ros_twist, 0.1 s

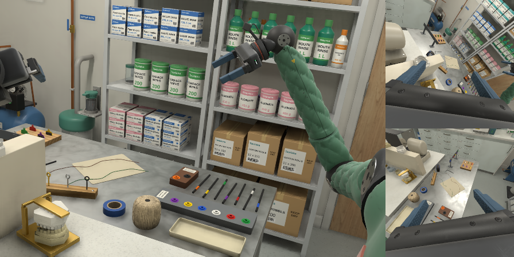R 567 -633 379, 77 32 -55, 50 -84 21, 110. L 781 -9 399, 47 -79 -40, -70 -60 38, 110. Camera 263 477 577, 30 -90 -33, -93 -35 11

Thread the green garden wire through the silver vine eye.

right_twist: {linear: {x: -0.005, y: 0.000, z: 0.081}, angular: {x: 0.00, y: 0.00, z: 0.00}}
right_gripper: {position: 0.110}
left_twist: {linear: {x: -0.002, y: -0.004, z: 0.082}, angular: {x: 0.00, y: 0.00, z: 0.00}}
left_gripper: {position: 0.110}
